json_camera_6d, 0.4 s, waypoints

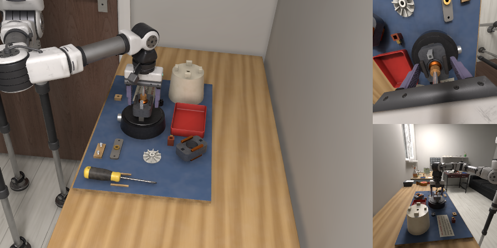R -136 -71 1246, -8 79 61, -99 -10 0, 74. Base. Camera 827, 8 -79 -61
{"arm": {"position": [-0.136, -0.071, 1.246], "rotation": [-0.058, 0.608, -0.792, -0.995, -0.101, -0.005], "gripper": 0.074}, "base": [0.000, 0.000, 0.000]}

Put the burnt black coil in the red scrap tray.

{"arm": {"position": [-0.136, -0.070, 1.247], "rotation": [-0.057, 0.608, -0.792, -0.995, -0.100, -0.005], "gripper": 0.034}, "base": [0.000, 0.000, 0.000]}
